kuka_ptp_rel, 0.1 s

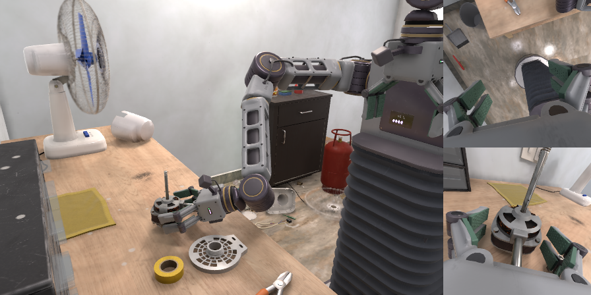R joints 98 17 -132 81 -145 84 128, 761 -222 47, 72 -61 -32, -65 -76 -2, 105. L joints 120 47 -90 114 -62 101 -110, 437 137 322, 0 0 -100, 0 -100 0, 112. Torso joints 336. Camera 1003 439 490, -48 -80 -36, -86 51 0

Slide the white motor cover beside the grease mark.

R: PTP_REL {A1 0.34, A2 0.02, A3 0.19, A4 0.75, A5 0.21, A6 0.60, A7 -0.01}
R: GRIP(112.0)
